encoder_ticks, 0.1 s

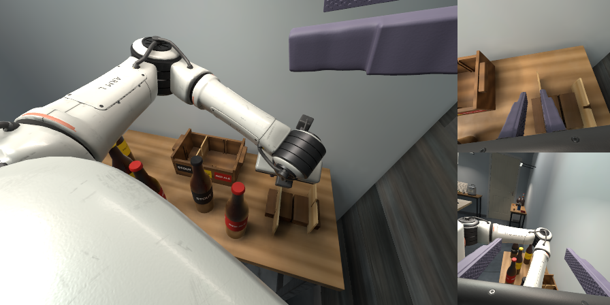R joints 63 -6 -15 109 -91 92 -13, 331 108 1332, -19 96 -23, 97 22 9, 128. L joints 91 31 -105 119 -125 90 114, 477 144 931, 47 20 -86, 39 -92 0, 26. Torso joints 398. Base. Camera 132 51 1367, 53 44 -73, 63 -77 0
2769,1982,1878,3293,1015,3097,1903,128,3082,2400,859,3397,627,3068,3350,26,398,0,0,2048

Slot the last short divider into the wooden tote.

2773,1981,1879,3291,1016,3097,1904,128,3077,2290,874,3332,661,3087,3388,26,396,0,0,2048
